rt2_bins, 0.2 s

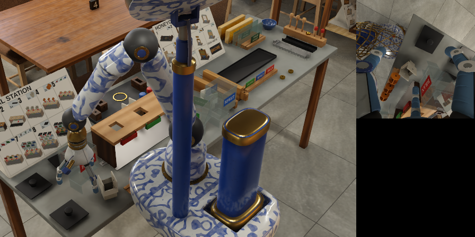R 292 261 199, 1 1 -100, 100 -4 1, 132, tips 0 -74 147, 64 37 147, -63 37 147. Base. Camera -706 864 1342, 53 -58 -62, -73 -69 1

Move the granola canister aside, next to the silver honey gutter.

0 134 86 138 128 128 128 18 128 128 128 128 128 128 128 128 128 128 128 128
